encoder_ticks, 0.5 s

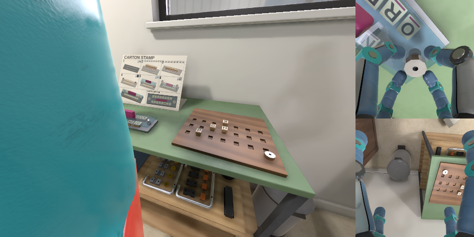R joints 99 38 -52 83 102 -115 -19, 450 -108 410, 0 0 -100, 0 100 0, 126, tips 0 -73 123, 72 0 123, 0 72 123, -72 0 123. L joints -1 120 -79 102 -20 20 156, 77 681 49, 1 -1 -100, -74 -68 0, 35, tips 0 24 123, 24 0 123, 0 -24 123, -24 0 123. Torso joints 473. Base. Head 60 30. Camera 122 78 291, 43 75 -50, 87 -50 0
3176,2482,1453,2994,3208,739,1831,126,0,-73,123,72,0,123,0,72,123,-72,0,123,2035,3419,1146,3209,1824,2279,3826,35,0,24,123,24,0,123,0,-24,123,-24,0,123,473,0,0,2048,2730,2389

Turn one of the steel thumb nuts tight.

3176,2482,1453,2994,3208,739,1831,126,0,-73,123,72,0,123,0,72,123,-72,0,123,2063,3416,1124,3207,1797,2285,3681,18,0,15,123,15,0,123,0,-15,123,-14,0,124,473,0,0,2048,2729,2389
